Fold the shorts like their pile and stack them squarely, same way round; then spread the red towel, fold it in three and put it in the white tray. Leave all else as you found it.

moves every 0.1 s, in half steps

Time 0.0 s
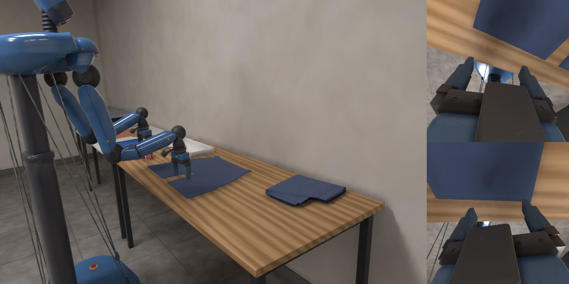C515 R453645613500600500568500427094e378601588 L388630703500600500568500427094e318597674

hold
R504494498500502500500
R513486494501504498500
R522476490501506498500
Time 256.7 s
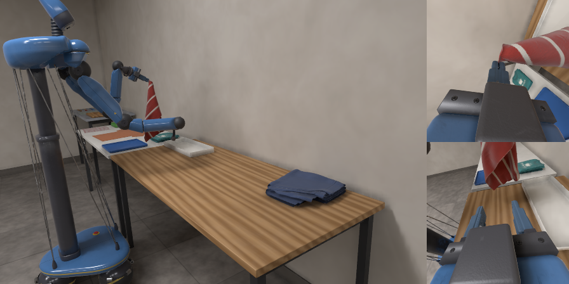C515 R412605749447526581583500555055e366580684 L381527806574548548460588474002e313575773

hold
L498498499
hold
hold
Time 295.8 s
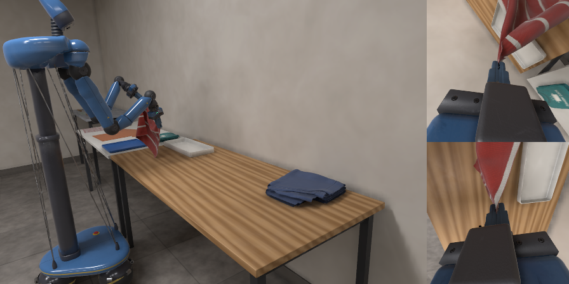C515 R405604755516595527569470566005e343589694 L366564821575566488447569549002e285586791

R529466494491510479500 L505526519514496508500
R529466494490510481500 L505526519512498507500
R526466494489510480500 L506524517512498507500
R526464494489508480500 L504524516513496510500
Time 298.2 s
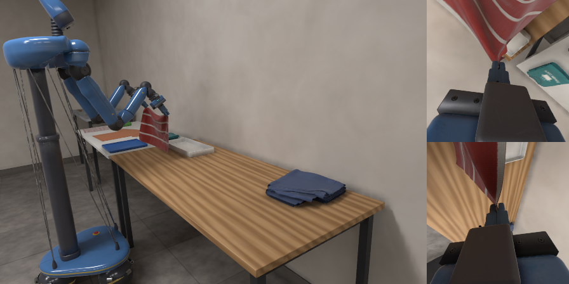C515 R419584753554584504566455561005e346585704 L369578830563577508435547560002e286587787

hold
hold
hold
hold
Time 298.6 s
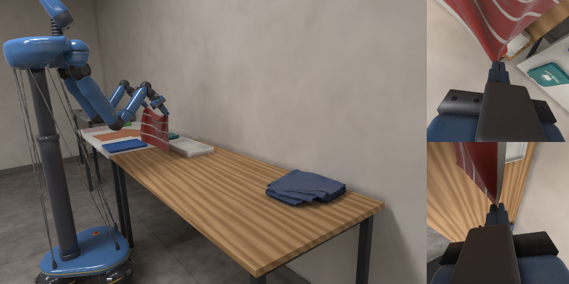C515 R419584753554584504566455561005e346585704 L369578830563577508435547560002e286587787

hold
hold
hold
hold
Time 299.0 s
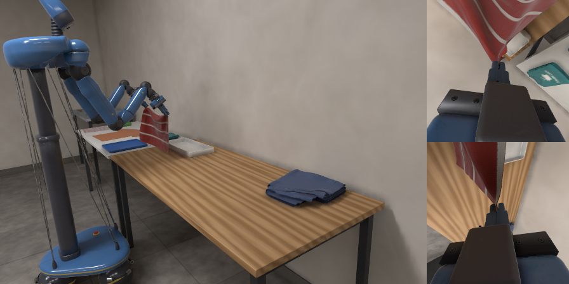C515 R419584753554584504566455561005e346585704 L369578830563577508435547560002e286587787

hold
hold
hold
hold
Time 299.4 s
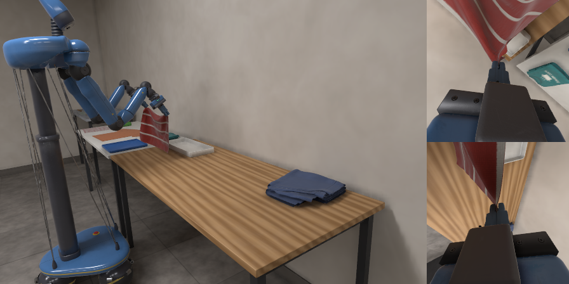C515 R419584753554584504566455561005e346585704 L369578830563577508435547560002e286587787

hold
hold
hold
hold
hold
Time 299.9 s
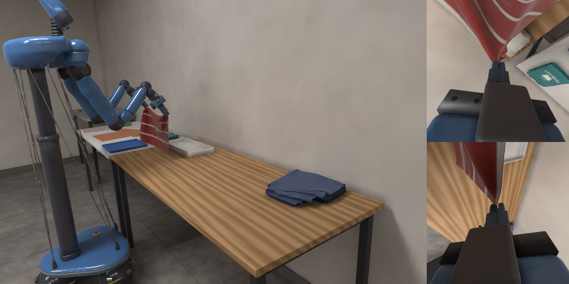C515 R419584753554584504566455561005e346585704 L369578830563577508435547560002e286587787

hold
hold
hold
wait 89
R502498501501504498500 L502500501503500499500
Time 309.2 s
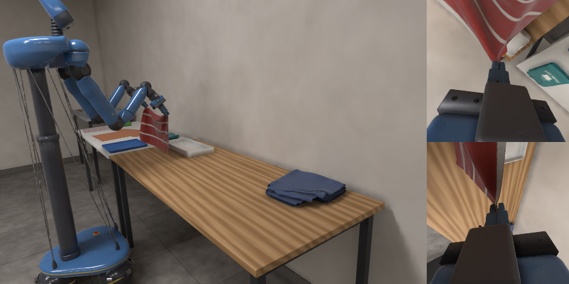C515 R419584753554584504566455561005e346585704 L369578830563577508435547560002e286587787

R505498503504506498500 L504500505506498497500
R509498505508508498500 L508500507512498495500
R512498507512512495500 L509500508515496495500
R514498508513514494500 L513500510517496494500
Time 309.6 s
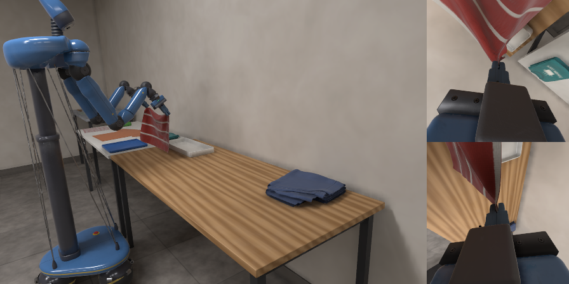C515 R421584754556582504568450553004e346585705 L370578831565574515435544562002e285588785

R514498508513514494500 L514500512519496495500
R516498509513514494500 L514500512520496493500
R516498509513516494500 L512500511518496492500
R516498509513516494500 L512500511518496492500
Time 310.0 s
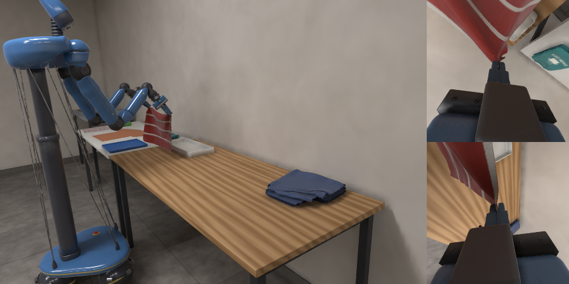C515 R424584756560580506571443542004e346585705 L373578834568569526436538566002e283589782

R516498509514514492500 L515500511520496493500
R516498509516514493500 L515500511520496493500
R514498508515514495500 L515500511520496493500
R514498508513516494500 L513500510520496493500
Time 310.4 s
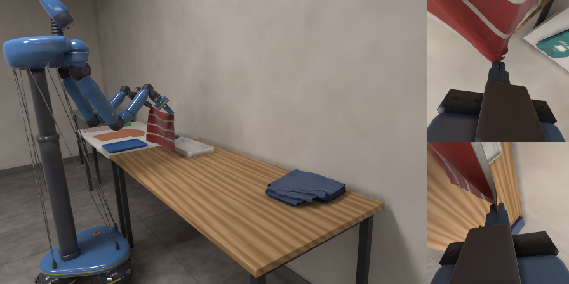C515 R428584758565575507572435525005e346585705 L377578837571559539435531570002e281591778

R516498509513516494500 L512500511517496494500
R514496508513514494500 L512498511517496494500
R512496507512512495500 L511498509517496494500
R509498505509508496500 L507500504512498495500
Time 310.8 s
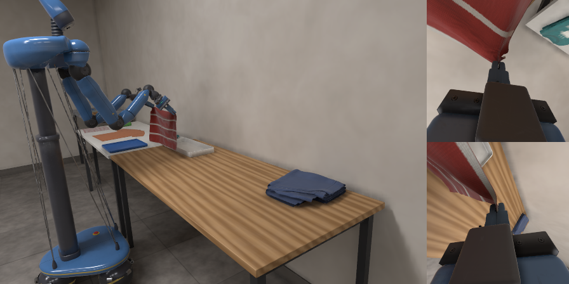C515 R431583760569572507571431510005e346584706 L379578839572550549434524572002e279592776

R505498503506506497500 L505500503508498498500
R502500501
hold
hold
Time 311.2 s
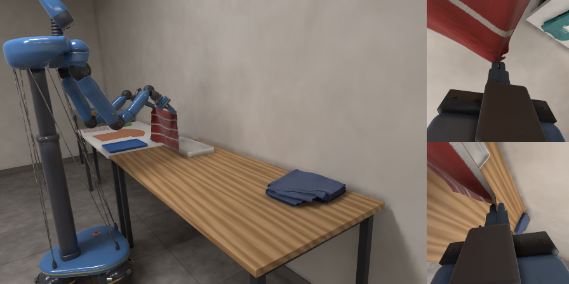C515 R432583760570571507570429506005e346584706 L380579839572547551434522572002e278592775

hold
hold
R502498501 L502498501
R503498502 L503498502 B498500500
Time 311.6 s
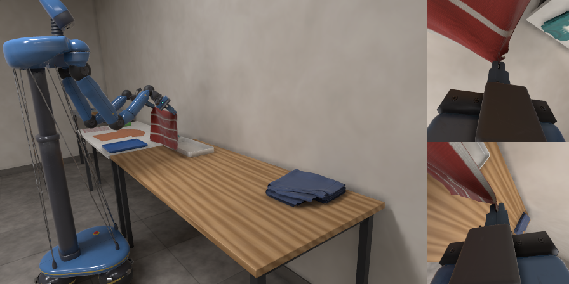C515 R432583761570571507570429506005e346584706 L380578840572547551434522572002e279592775

R507500504 L505500503 B496500500
R509500505 L507500504 B494501500
R509498505 L509498508 B493501500
R512498507 L513498510 B491501499
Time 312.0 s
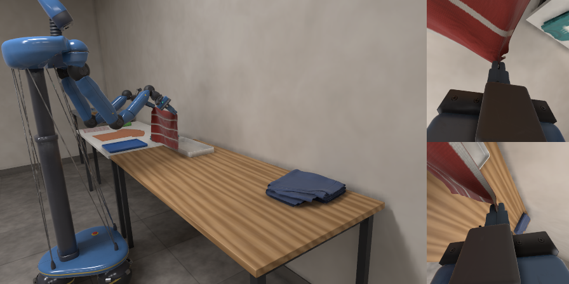C515 R433583761570571507570429506005e345583706 L380579840572547551434522572002e278591775

R516498512 L515498511 B490501499
R521498512 L519498511 B489501500
R521500512 L521498512 B488501500
R523498513 L523500513 B486501500
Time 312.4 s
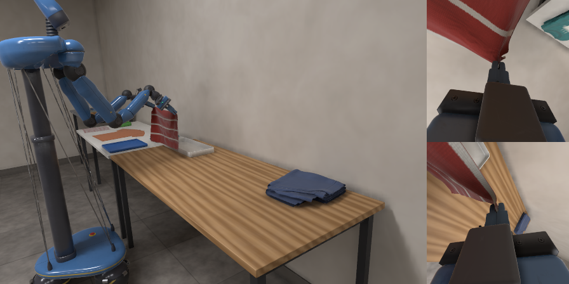C515 R433583761570571507571429506005e344581706 L380579840572547551434522572002e278590775

R524498514 L522500515 B485501499
R523498516 L522498515 B485501499
R525498517 L524496514 B485501500
R528498516 L526498515 B485501500
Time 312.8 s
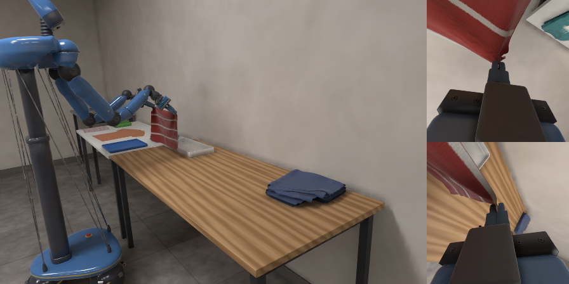C515 R433583761570571506570429506005e342577705 L380578840572547551434522572002e277587774

R527500518 L527500518 B484501499
R527500518500498500500 L527500518 B484502499
R526498515 L524498514501498498500 B485502500
R523496516 L522498515 B485501500
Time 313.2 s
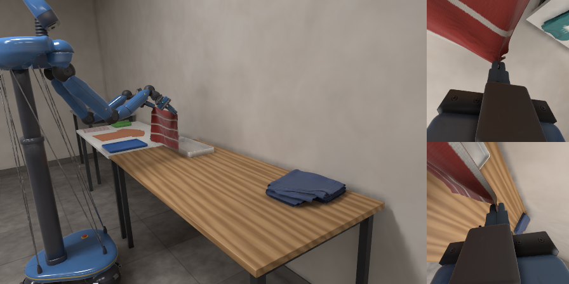C515 R433583761570571507570429507004e340573705 L380578840572547551434523572002e275585774

R522500515 L522500515500500500500 B486501499
R523500513 L523498513 B487501499
R523500513 L521500512 B488501500
R520500514 L519500511 B488501500
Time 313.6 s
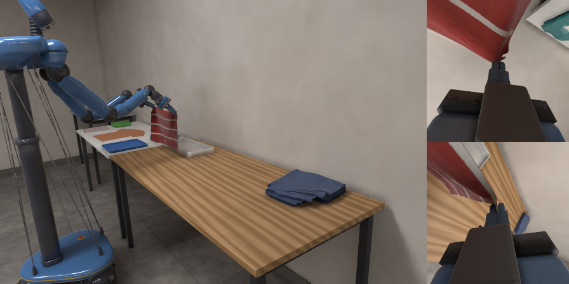C515 R433583761570571507570429507004e338569704 L380578840572547551434523572002e274582773

R515500511 L516500512 B490501500
R512498507 L513498510 B492501500
R512498507 L509498508 B493500500
R510500506 L509500505 B495500499
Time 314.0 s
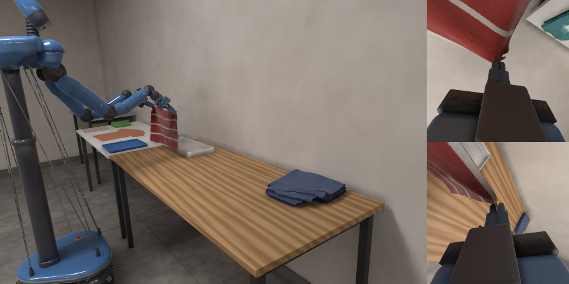C515 R432583761570571507570429507004e337567704 L380578840572547551434523572002e273580773

R507500504 L508500502 B496500499
hold
hold
hold
